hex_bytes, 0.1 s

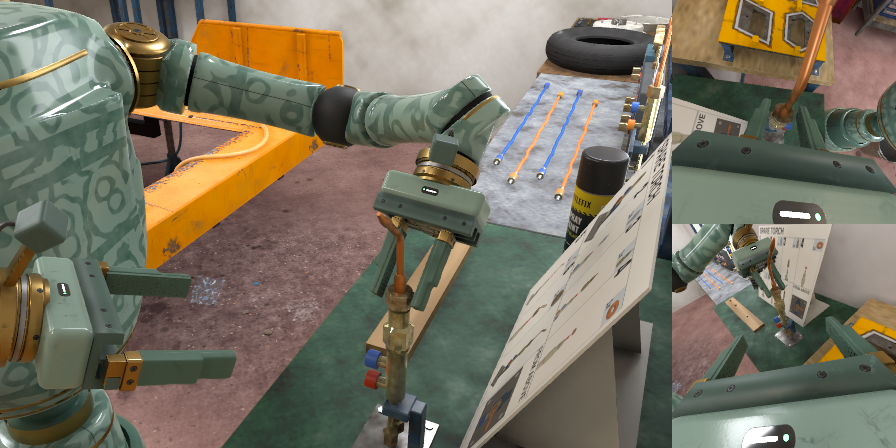R -121 316 412, 82 37 44, 47 0 -88, 110. L 63 371 533, -38 71 -59, -85 -2 53, 37. Base. Camera 602, 0 48 88, 100 1 0

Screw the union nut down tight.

8008008008008008000007FF7FE7FD9C380062EA9C800800800
